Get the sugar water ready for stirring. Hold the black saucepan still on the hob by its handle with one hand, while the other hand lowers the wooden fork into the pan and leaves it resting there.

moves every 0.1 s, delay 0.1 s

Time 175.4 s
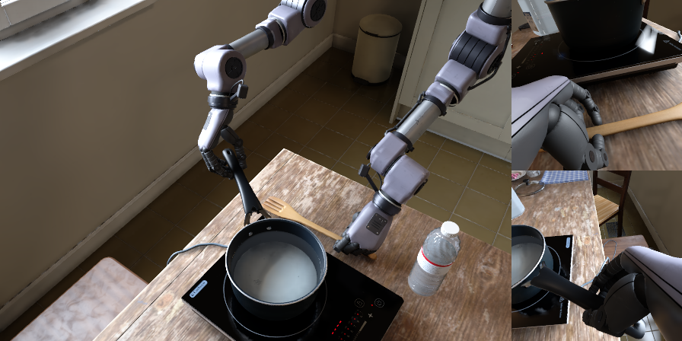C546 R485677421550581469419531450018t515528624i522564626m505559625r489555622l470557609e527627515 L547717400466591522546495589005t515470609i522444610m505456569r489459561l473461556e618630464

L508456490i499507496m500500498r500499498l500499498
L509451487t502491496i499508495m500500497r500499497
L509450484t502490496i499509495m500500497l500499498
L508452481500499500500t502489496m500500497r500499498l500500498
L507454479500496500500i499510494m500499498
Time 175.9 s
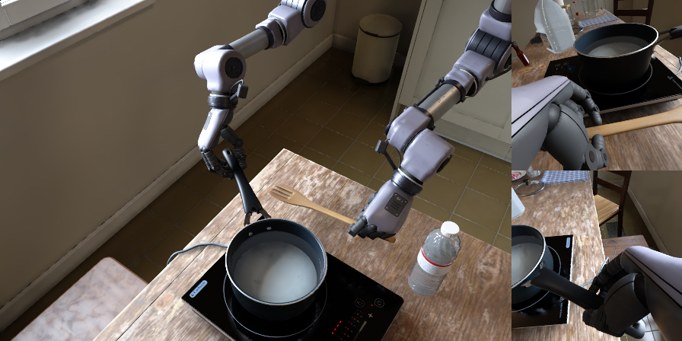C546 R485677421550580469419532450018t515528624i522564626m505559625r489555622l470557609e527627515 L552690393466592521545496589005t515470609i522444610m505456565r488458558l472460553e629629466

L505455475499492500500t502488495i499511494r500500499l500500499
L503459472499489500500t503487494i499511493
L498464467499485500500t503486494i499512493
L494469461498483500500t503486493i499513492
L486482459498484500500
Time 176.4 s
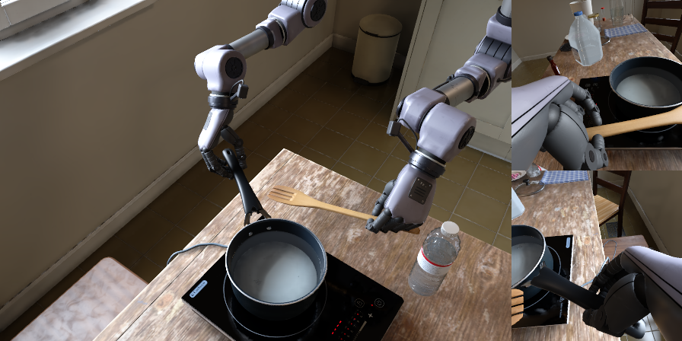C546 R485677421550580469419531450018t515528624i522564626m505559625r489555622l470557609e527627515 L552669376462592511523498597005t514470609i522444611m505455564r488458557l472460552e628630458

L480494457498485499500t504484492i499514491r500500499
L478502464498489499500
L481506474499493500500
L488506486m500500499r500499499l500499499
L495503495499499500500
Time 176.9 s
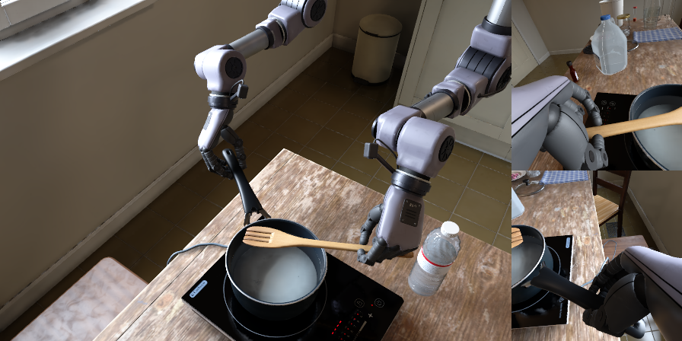C546 R485677421550581469419531451018t515528624i522564626m505559625r489555622l470557609e527627515 L543669359461592503506499600005t514470609i522444611m505455564r488458556l472460552e614631446

Lt504485493i499513492
Lt504488494i499511493m500500499
hold
L498503499499500498500
L495507498499500494500
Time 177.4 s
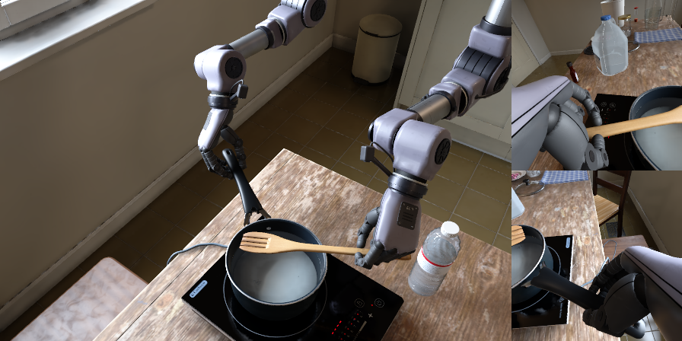C546 R485677421550581469419531450018t515528624i522564626m505559625r489555622l470557609e527627515 L543670359462592502506500600005t515470609i522444611m505455563r488457556l472460551e614631447

L492510498498500492500t503489495i499509494
L492511497497500491500t503488494i499511493
L492512498497500490500
L492511499498500491500
L493509501498500493500
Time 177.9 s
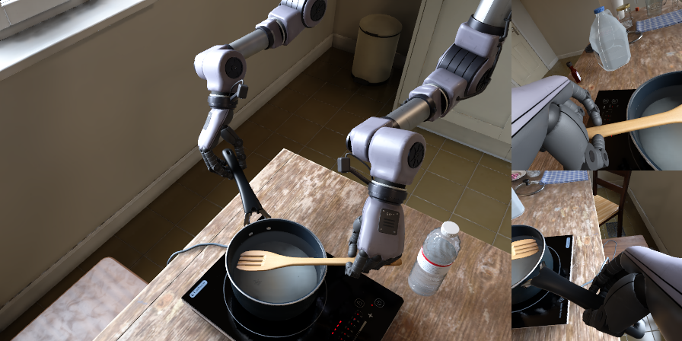C546 R485677421550581469419531451018t515528624i522564626m505559625r489555622l470557609e527627515 L539676358478598498507503600005t515470609i522444611m505455563r488457556l472460551e603629446

L494508501498500494500t503489495i499510494
Rt501519494m500494497 L494507501499500495500t503491496i499507496
L494506501499500495500
L497504501499500496500
L499502501
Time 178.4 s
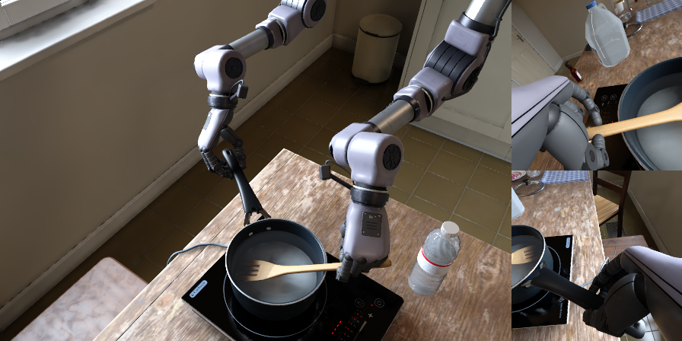C546 R485677421550581469419531451018t515528624i522564626m505559625r489555622l470557609e527627515 L537680358488599496507505600006t515470609i522444611m505455563r488457556l472460551e598628446

hold
hold
Lt502495498i500505497
Lt500499500i500501500
Lt500501500i500499500
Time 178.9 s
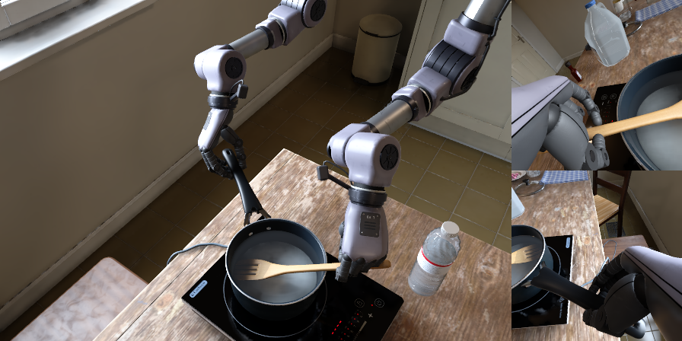C546 R485677421550581469419531451018t515528624i522564626m505559625r489555622l470557609e527627515 L537680358488599496507505600006t516470609i522444611m505455563r488457556l472460551e598628446

hold
Lt500502500i500498500
Lt500502500i500497500m500501502r500501502l500501501
Lt500504499i501493499m500501506r500501505l500501504
Lt500507501i501491499m500502507r500501505l501503506
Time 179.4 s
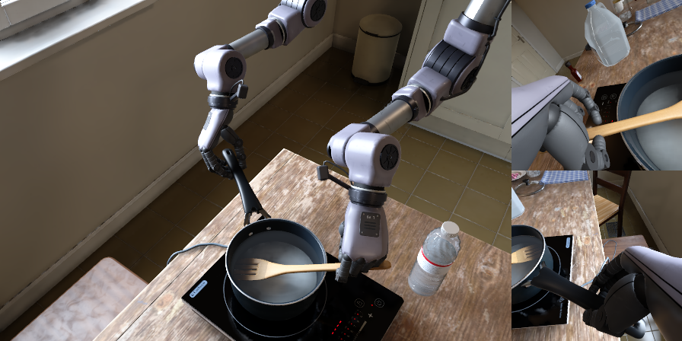C546 R485677421550581469419531451018t515528624i522564626m505559625r489555622l470557609e527627515 L537680358488599496507505600010t515472609i522440611m505456565r488458558l472460552e598628446

Lt500505500m500501507r500501505l501502506
Lt500501500m500500506r500501505
L500497500t500498499r500501504l500500502
L500488500r500501503
L501476500r500501502l500500501
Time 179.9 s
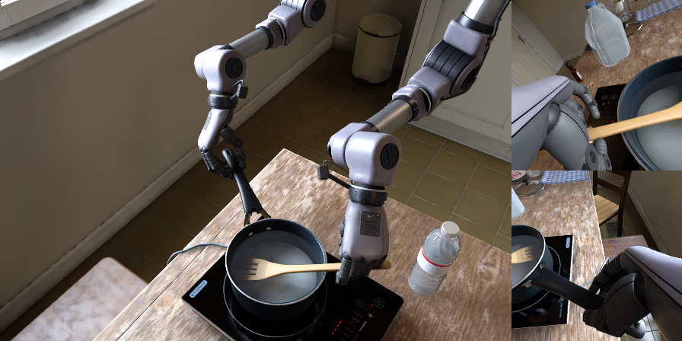C546 R485677421550581469419531451018t515528624i522564626m505559625r489555622l470557609e527627515 L537678358488599496507505600016t515475609i523433610m505457574r489459565l473462559e598628447

L504465499
L507458498
L509454498
L509457498m500500501
L507466498
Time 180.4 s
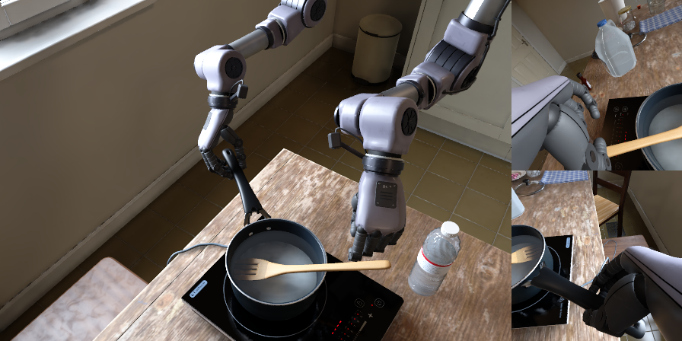C546 R485677421550580469419532451018t515528624i522564626m505559625r489555622l470557609e527627515 L540658358488599495507505600016t515475608i523433610m505457574r489460566l473463559e598628447

L505477499
L502490499
hold
hold
hold
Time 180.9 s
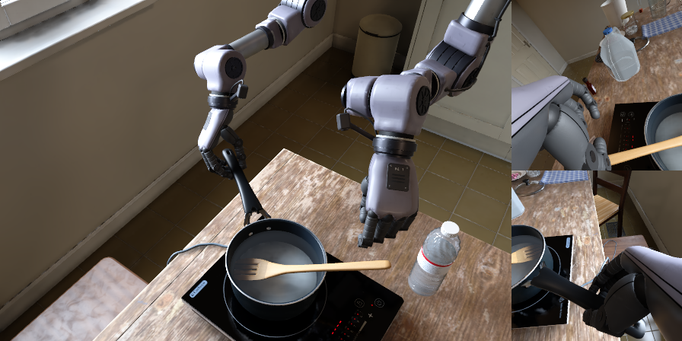C546 R485677421550581469419531451018t515528624i522564626m505559625r489555622l470557609e527627515 L542650357488599496507505600015t515475608i523433610m505457575r489460566l473463559e597628445

Rt501512497i499492498m500496498
Rt500502500i500499500m500499500
Rt500499500i500501500m500501500r500501500
Rl500501500
Rt500500499i500501500m500501500r500502500l500502500
Rt500499500m500501500r500502500
Rt500496500i500504500m500504500r500505500l499505500
Rt500493500i501508499m500511499r499508500l498510500
Rt500493500i501508499m500512499r499513500l498510501
Rt500497500i500504500r499509500l498510501
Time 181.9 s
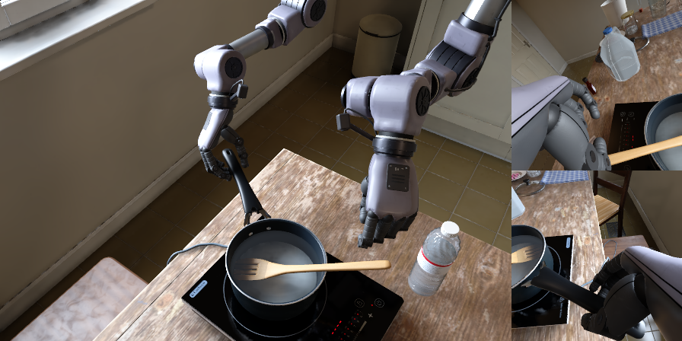C546 R485677421551580469419531450033t515521624i523571625m505568625r488562622l468565609e527627515 L542650357488599496507505600015t515475608i523433610m505457575r489460566l473463559e597628445

Rr499509500l498507500
Rt500501500i500499500
R498497501
R495491504l500501500
R490484507
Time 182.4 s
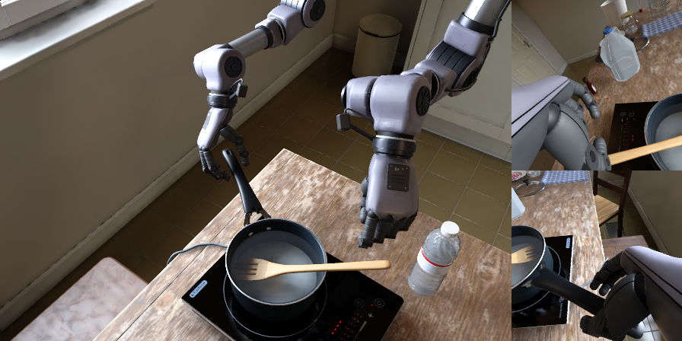C546 R484675421550580469419531450038t515520624i523573625m505574625r487574622l466574609e526627516 L542650357488599496507505600015t515475608i523433610m505457575r489460566l473463559e597628445

R485478509
R482471511
R480467512
R480469512
R484475509
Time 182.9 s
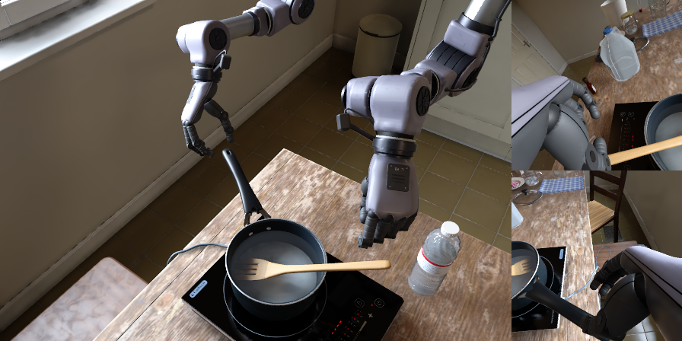C546 R474660427550581469419531450038t515520624i523573625m505574625r487574622l466574609e518625520 L541650357488599496507505600015t515475608i523433610m505457575r489460566l473463559e597628445

R490483506
R495492503
hold
hold
hold
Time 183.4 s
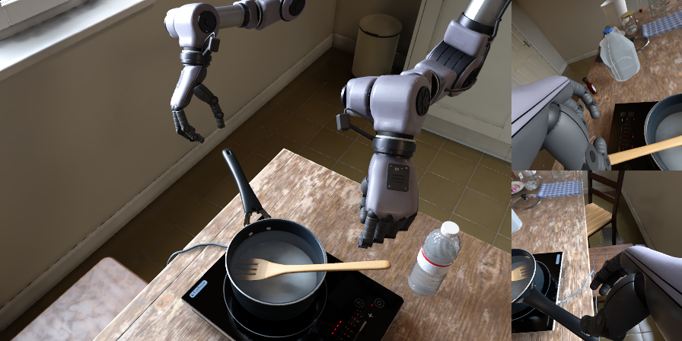C546 R472656429550581469419531450038t515520624i523573625m505574625r487574622l466574609e515624521 L542650357488599496507505600015t515475608i523433610m505457575r489460566l473463559e597628445

hold
hold
hold
hold
hold
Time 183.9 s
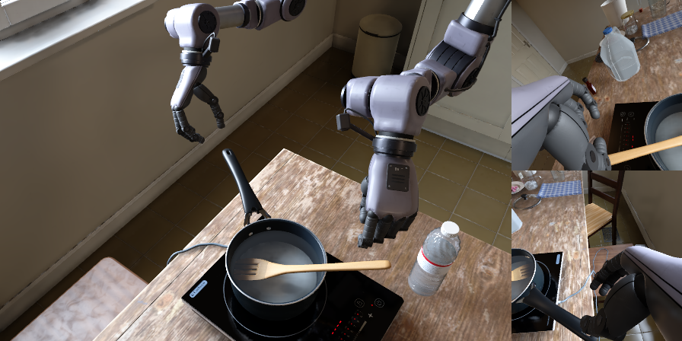C546 R472656429550581469419531450038t515520624i523573625m505574625r487574622l466574609e515624521 L542650357488599496507505600015t515475608i523433610m505457575r489460566l473463559e597628445

hold
hold
hold
hold
hold
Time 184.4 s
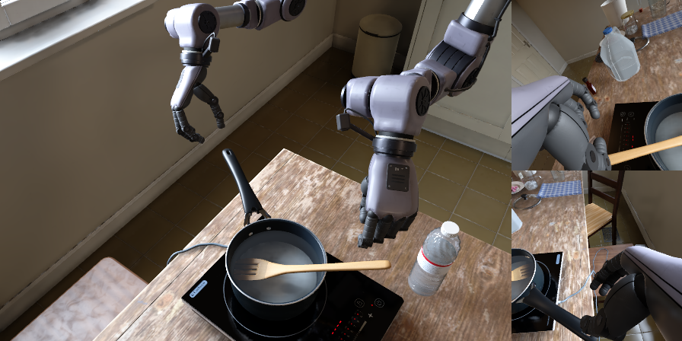C546 R472656429550581469419531450038t515520624i523573625m505574625r487574622l466574609e515624521 L542650357488599496507505600015t515475608i523433610m505457575r489460566l473463559e597628445

done
